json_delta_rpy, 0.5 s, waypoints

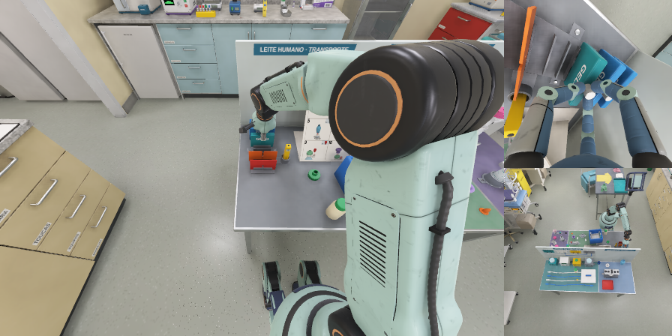R 587 134 96, 41 -3 -91, 91 -5 41, 13, tips 0 -14 146, 13 7 146, -14 8 146. Base. Head -3 55. Camera 51 206 593, 57 -3 -82, -5 -100 0

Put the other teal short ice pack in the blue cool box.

{"arm": {"position": {"x": -2.2, "y": -3.9, "z": 52.1}, "rotation": {"roll": 0.5, "pitch": 0.1, "yaw": -1.0}, "grip": 0.00, "thumb": {"thumb_x": 0.0, "thumb_y": 8.1, "thumb_z": -4.0}, "index": {"index_x": -11.2, "index_y": -5.1, "index_z": -6.1}, "middle": {"middle_x": 13.2, "middle_y": -7.0, "middle_z": -6.9}}}
